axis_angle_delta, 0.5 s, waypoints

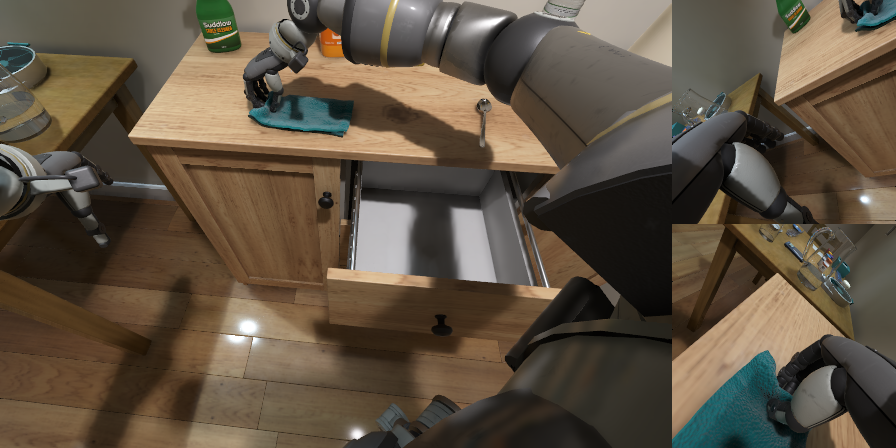R 792 -271 815, 0 0 -100, 75 66 0, 10, tips 13 30 103, 18 52 105, 3 53 105, -10 50 102, -23 51 92. L 677 40 870, 4 -1 -100, -95 30 -4, 81, tips 13 10 103, 18 -89 104, 3 -89 105, -11 -90 102, -24 -88 86. Camera 305 -45 1185, 43 -35 -83, -63 -77 0

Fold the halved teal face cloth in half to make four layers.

right position: -0.2 -0.1 0.9; rotation: -0.18 0.97 0.19 0.2; gripper: 0.0; thumb: 0.1 1.1 -0.4; index: 0.0 -0.8 -0.2; middle: 0.0 -0.4 -0.2; ring: 0.0 -0.2 0.0; little: 0.0 -0.3 0.0
left position: 0.0 0.0 0.0; rotation: -0.86 0.15 0.48 0.3
